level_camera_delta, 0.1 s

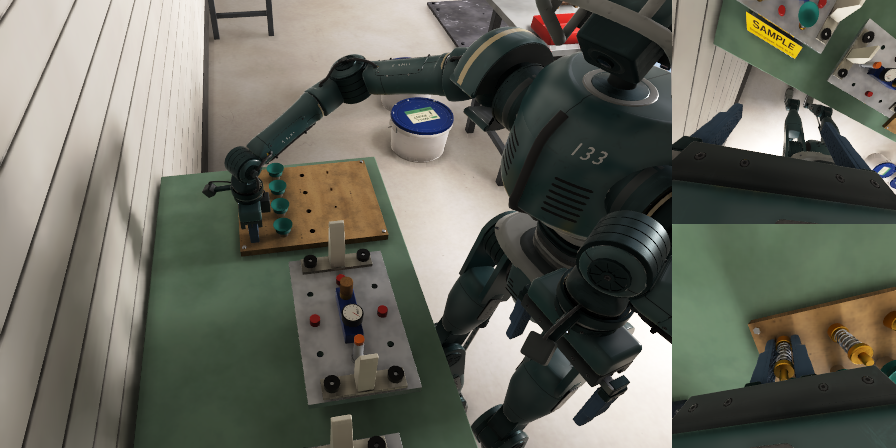R -180 886 832, 1 100 0, -17 0 99, 21. L 260 549 299, 0 100 0, -41 0 91, 110. Base. Camera 902, 1 72 70, 100 -2 0

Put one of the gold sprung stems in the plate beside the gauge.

R504468490500500500490 L500500500 B500500500
